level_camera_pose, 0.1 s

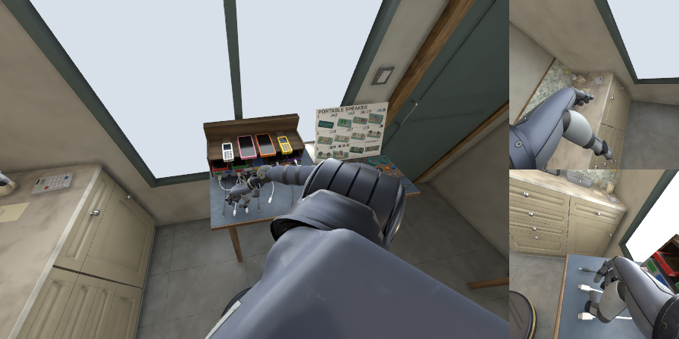R -79 717 384, -10 94 -31, -97 -3 23, 8, tips 18 31 106, 18 64 108, 6 43 74, -10 40 66, -21 39 60. L -479 237 214, 0 100 0, 79 0 -61, 96, tips 15 12 123, 21 -106 124, 4 -106 125, -13 -107 122, -28 -104 102. Base. Head -53 50. Camera 757, 0 76 65, 100 0 0
R480679346490594469403497523008t500500500i500500500m500500500r500500500l500500500 L380559303500600500579500439096t500500500i500500500m500500500r500500500l500500500 B500500500 E500500

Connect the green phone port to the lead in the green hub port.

R478683345493594467401496510008r500500499l500500499
